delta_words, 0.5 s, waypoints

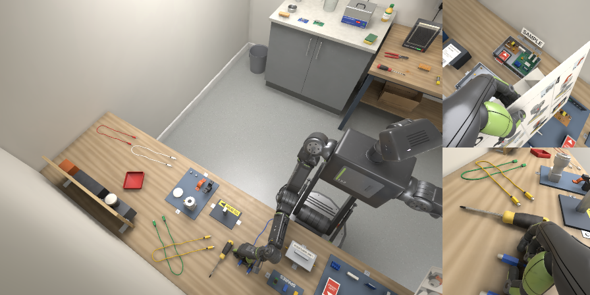R 23 1368 170, -28 90 -32, -76 0 65, 15, tips 17 26 106, 18 69 107, 6 43 74, -10 40 66, -21 39 60. L 753 961 -117, -67 72 20, -30 -50 81, 0, tips 19 -43 121, 24 -57 124, 6 -53 122, -10 -44 57, -22 -42 51. Base. Camera 1364, -5 85 53, 100 5 0

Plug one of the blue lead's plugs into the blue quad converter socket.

R left 1 down 9 near 1 tipaway 0 open 1t500499500i499500501m500500500r500500500l500501500 L right 1 up 1 away 1 tipaway 0t499456465i495523488m499519488r500500500l501501501 B500500500
